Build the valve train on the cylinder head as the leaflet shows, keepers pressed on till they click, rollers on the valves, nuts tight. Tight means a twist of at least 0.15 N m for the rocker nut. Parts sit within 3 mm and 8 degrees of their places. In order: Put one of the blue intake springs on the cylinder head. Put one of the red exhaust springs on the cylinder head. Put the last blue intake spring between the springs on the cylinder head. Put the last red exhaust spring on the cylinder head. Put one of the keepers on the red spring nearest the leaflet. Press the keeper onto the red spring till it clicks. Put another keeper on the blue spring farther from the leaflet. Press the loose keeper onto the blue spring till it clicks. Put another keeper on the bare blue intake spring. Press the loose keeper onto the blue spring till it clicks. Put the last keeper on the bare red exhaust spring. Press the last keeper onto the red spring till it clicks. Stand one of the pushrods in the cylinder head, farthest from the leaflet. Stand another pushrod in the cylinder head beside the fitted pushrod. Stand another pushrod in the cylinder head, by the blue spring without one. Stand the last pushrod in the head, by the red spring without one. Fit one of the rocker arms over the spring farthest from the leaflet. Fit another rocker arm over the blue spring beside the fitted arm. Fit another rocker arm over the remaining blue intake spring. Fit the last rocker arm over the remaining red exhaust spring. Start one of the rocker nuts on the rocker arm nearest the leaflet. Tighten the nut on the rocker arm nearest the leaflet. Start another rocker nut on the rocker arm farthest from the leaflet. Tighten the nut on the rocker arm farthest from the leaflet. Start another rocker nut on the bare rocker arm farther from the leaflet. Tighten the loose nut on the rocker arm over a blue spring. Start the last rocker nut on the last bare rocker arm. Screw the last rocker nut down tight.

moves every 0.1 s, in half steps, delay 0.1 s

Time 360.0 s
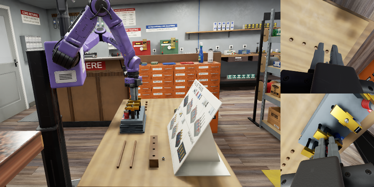C514 R490580533500600501415500447009e456455501 L479572620500600500487500599017e423480672

R500500500497640499500
R500500500497640499500
R500500500498640501500e473496560
R500500500500642500500
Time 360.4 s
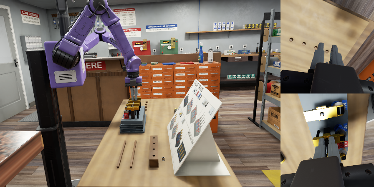C514 R490580533499600500403499525009e451453512 L479572620500600500487500599017e423480672

R500500500499634498500
R500500500499596498500
hold
hold
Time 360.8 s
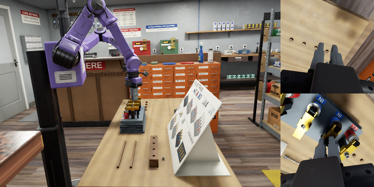C514 R490580533500600500435500576009e448454519 L479571620500600500487500599017e423480672

hold
R500500500500500500500
hold
R500500500500500500510
R500500500500500500508
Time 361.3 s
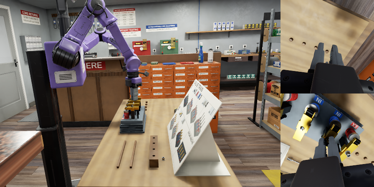C514 R490580533500600500436500577019e447454520 L479571620500600500487500599017e423480672

hold
hold
R500500500500476500500e509498484
R500500500500432500500
R500500500500392500500
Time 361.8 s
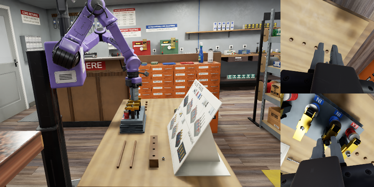C514 R490580533500600500432500573017e449453518 L479571620500600500487500599017e423480672

R500500500500370500500
R500498500500364500500e526502442
R498498501500362500500
R500500500500362500500
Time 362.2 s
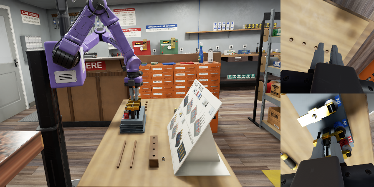C514 R490580533500600500400500509017e453454509 L479571620500600500487500599017e423480672

R499500498500360500500
R501500497500360500500e529516432
R500500500500360500500
R500500500500362500500
